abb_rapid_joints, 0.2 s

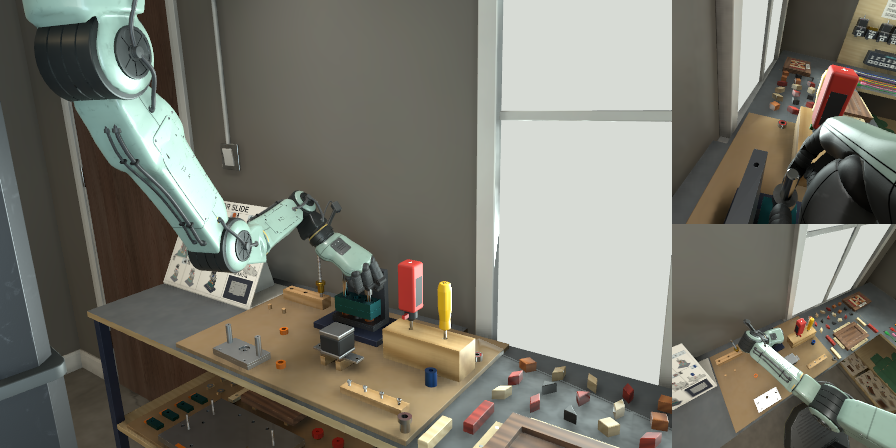R joints -26 30 64 -42 -94 124, 702 124 126, 39 -1 -92, -5 -100 -1, 9, tips 23 36 129, 24 75 130, 8 55 76, -13 52 67. Torso joints 764. Base. Camera -233 -786 641, 66 71 -26, 72 -69 -6
MoveAbsJ [-25.7,30.0,63.9,-42.4,-93.7,123.7], vmax, fine, tool0;
g_MoveTo 9.4;
Set_thumb [23.3,36.0,128.6];
Set_index [24.1,74.5,130.0];
Set_middle [7.8,54.5,75.8];
Set_ring [-13.5,52.1,67.4];
Set_torso [764.1];
Set_base [0.0,0.0,0.0];

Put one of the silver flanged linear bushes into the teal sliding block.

MoveAbsJ [-25.6,29.9,62.0,-42.2,-92.1,125.0], vmax, fine, tool0;
g_MoveTo 0.0;
Set_thumb [24.0,42.0,126.5];
Set_index [24.9,69.6,128.2];
Set_middle [7.8,54.1,76.0];
Set_ring [-13.4,52.2,67.5];
